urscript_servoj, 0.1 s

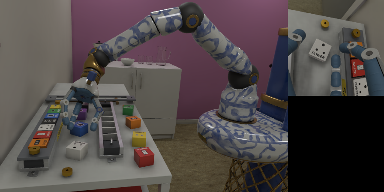R joints -8 49 -22 78 77 63 -21, 702 113 954, 35 67 -65, 89 -46 0, 48, tips 0 -65 147, 14 8 147, -14 8 147. Torso joints 510. Base. Camera 679 726 1214, -28 -92 -28, -96 27 6
servoj([-0.1327, 0.8512, -0.3799, 1.3618, 1.3384, 1.0917, -0.3746])
rq_move(168)
set_thumb([0.000, -0.065, 0.147])
set_index([0.014, 0.008, 0.147])
set_middle([-0.014, 0.008, 0.147])
set_torso([0.510])
set_base([0.000, 0.000, 0.0000])

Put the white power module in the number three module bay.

servoj([-0.1293, 0.8660, -0.3738, 1.3567, 1.3447, 1.0851, -0.3840])
set_index([0.014, 0.007, 0.147])
set_middle([-0.014, 0.007, 0.147])
